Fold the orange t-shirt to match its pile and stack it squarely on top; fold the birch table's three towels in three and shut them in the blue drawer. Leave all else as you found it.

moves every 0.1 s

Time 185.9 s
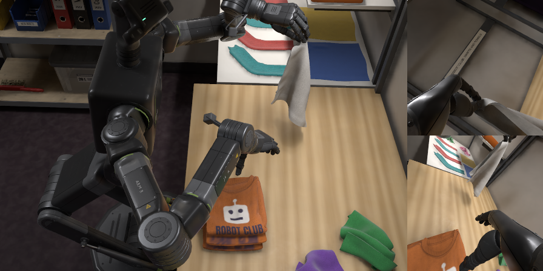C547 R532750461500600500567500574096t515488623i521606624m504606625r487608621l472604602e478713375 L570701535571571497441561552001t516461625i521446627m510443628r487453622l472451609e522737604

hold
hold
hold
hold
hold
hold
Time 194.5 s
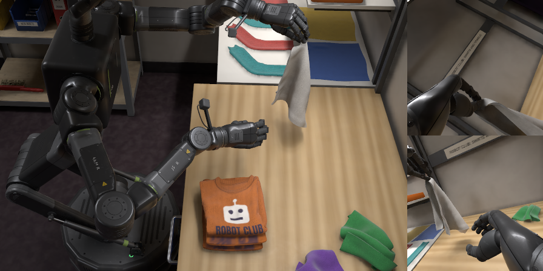C547 R536751498539549578592477469034t515523625i521571625m504571625r487572621l473574609e444738407 L570701534571570497441562552001t516461625i521446627m510443628r487453622l472451609e496731604

R513502508511509500500
R513501509511509500500
R514503513513506499500
R514505518514503497500
R514508524514502497500
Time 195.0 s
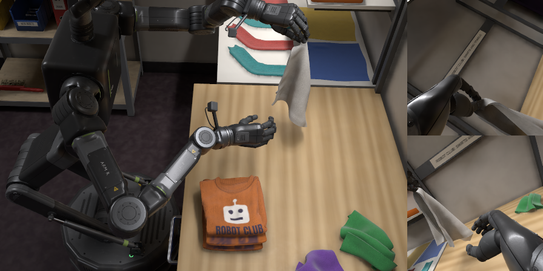C547 R544753504548530583588484455034t515523625i521571625m504571625r487572621l473574609e449752415 L570701534571570497441562552001t516461625i521446627m510443628r487453622l472451609e496731604

R515510529514501497500e512539531
R514510530513501496500e510539534
R512509529512501496500e507537536
R509507523509501497500
R506505517507501498500
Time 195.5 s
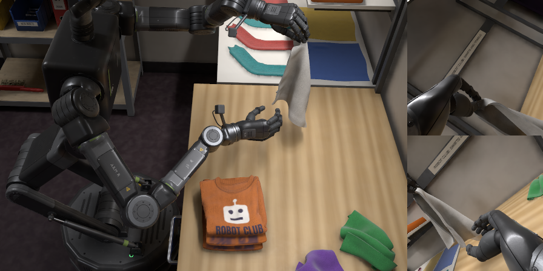C547 R551757516550511586587489451034t515523625i521571625m504571625r487572621l473574609e454770431 L570701534571570497441562552001t516461625i521446627m510443628r487453622l472451609e496731604

R503502509
hold
hold
hold
hold
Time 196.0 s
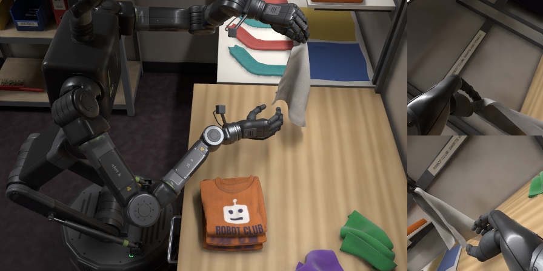C547 R552757518551508586586490450034t515523625i521571625m504571625r487572621l473574609e454773434 L570701534571570497441562552001t516461625i521446627m510443628r487453622l472451609e496731604

hold
hold
hold
R500499503
R502499505
R503499509
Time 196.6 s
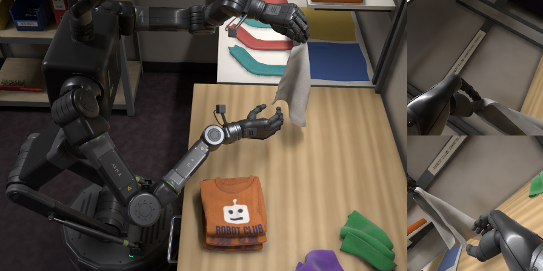C547 R552757519551508586586490450034t515523625i521571625m504571625r487572621l473574609e454774435 L570701534571570497441562552001t516461625i521446627m510443628r487453622l472451609e496731604

R504500511
R506500513501500500500
R507500514
R506499514
R505499512
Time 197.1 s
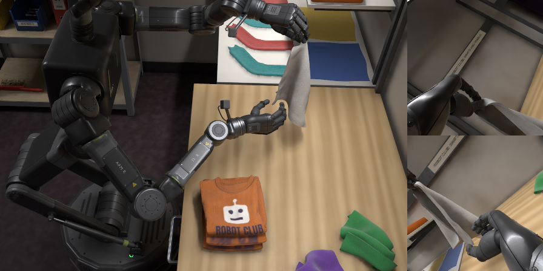C547 R555758525551507586586490450034t515523625i521571625m504571625r487572621l473574609e458775441 L570701535571570497441562552001t516461625i521446627m510443628r487453622l472451609e496731604

R504499510e508498506
R503499507e507497504
Re504498502
hold
hold
hold
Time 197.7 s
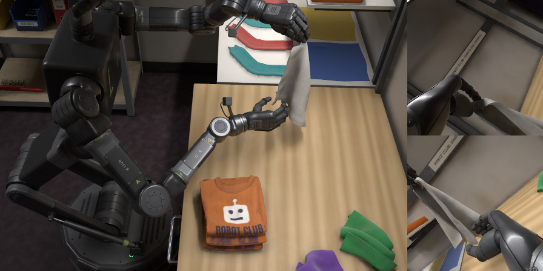C547 R557758528551508586586490450034t515523625i521571625m504571625r487572621l473574609e460775443 L570701534571570497441562552001t516461625i521446627m510443628r487453622l472451609e496731604

hold
Rt500505500i500495500m500496500r500496500l500495500
hold
Rt500505500i500494500m500496500r500495500l500495500
Rt500505500i500494500m500496500r500496500l500495500
Rt500505500i500494500m500496500r500496500l500495500
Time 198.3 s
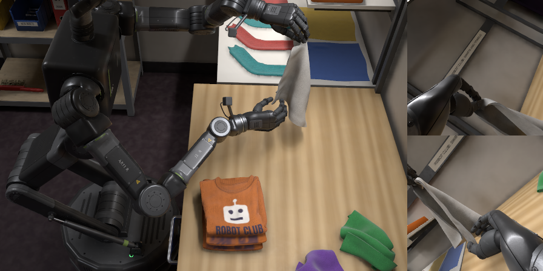C547 R557758528551508586586490450020t516529625i521563626m504565625r487566621l473567609e460775443 L570701534571570497441562552001t516461625i521446627m510443628r487453622l472451609e496731604

Ri500494500m500496500r500495500l500495500
R499499501t499505500i500494500m500495500r500496500l500495500
Rt499505500i500494500m500496500r500495500l500495500
Rt500505500i500494500m500495500r500495500l500495500
Rt500505500i500494500m500495500r500495500l500495500
